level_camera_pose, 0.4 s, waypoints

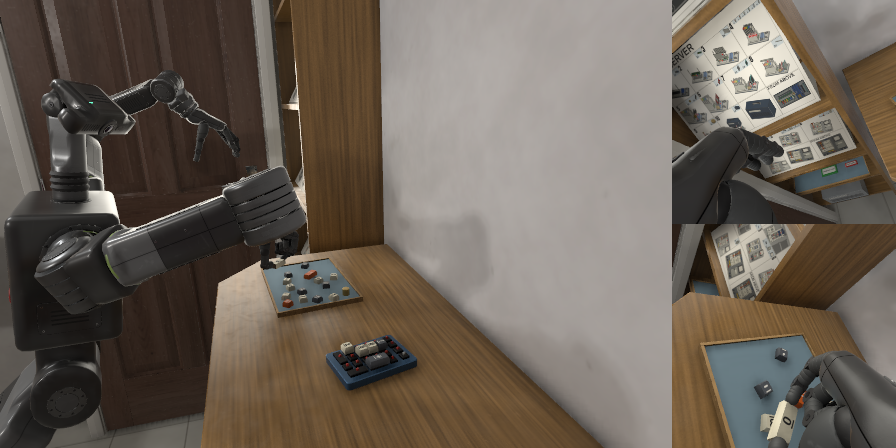R -163 389 954, 0 100 1, 54 -1 84, 20, tips 17 23 107, 17 70 108, 7 45 63, -10 42 56, -22 42 51. L -354 141 1216, 0 100 0, -87 0 -49, 96, tips 15 12 123, 21 -106 124, 4 -106 125, -13 -107 122, -28 -104 102. Base. Camera 451, -1 29 96, 100 5 0
R459597489500600501554499584020t500500500i500500500m500500500r500500500l500500500 L411535554500600500413500451096t500500500i500500500m500500500r500500500l500500500 B500500500

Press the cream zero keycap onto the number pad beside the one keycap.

R467597470500600500585500552004t501511496i502489496m500500501r500501499l501500500
